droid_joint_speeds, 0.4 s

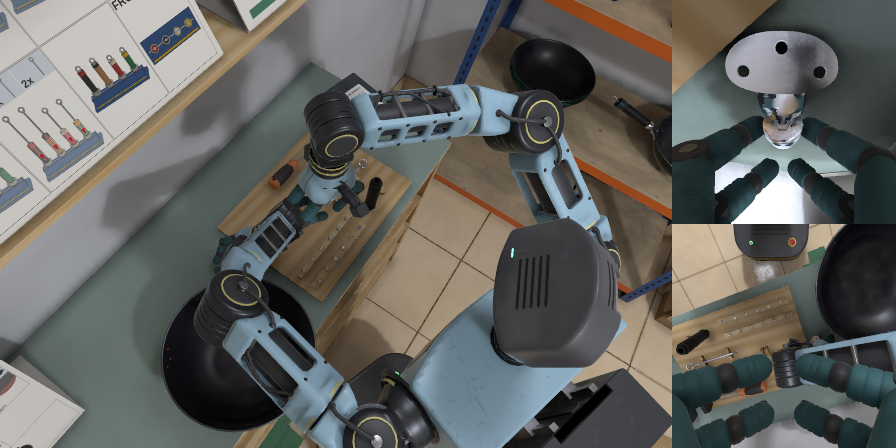R joints 129 -1 -96 70 129 -97 -19, 404 73 370, 0 0 -100, 0 100 0, 13, tips 19 -15 109, 19 15 109, -19 15 109, -19 -15 109. L joints 94 16 -126 81 -110 87 -130, 547 222 38, 24 63 -74, -93 36 0, 22, tips 18 18 131, 19 -20 132, -19 -11 131, -19 11 131. Torso joints 726. Base. Camera 105 348 1090, 32 -34 -88, -60 -80 9

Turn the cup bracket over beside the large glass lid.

[0.00, 0.00, 0.00, 0.00, 0.00, 0.00, 0.00, 0.88, 0.000, 0.000, 0.000, 0.000, 0.000, 0.000, 0.000, 0.000, 0.000, 0.000, 0.000, 0.000, 0.04, -0.02, 0.03, -0.06, 0.04, 0.03, -0.08, 0.94, 0.000, 0.000, 0.000, 0.000, 0.000, 0.000, 0.000, 0.000, 0.000, 0.000, 0.000, 0.000, 0.000, 0.000, 0.000, 0.000]
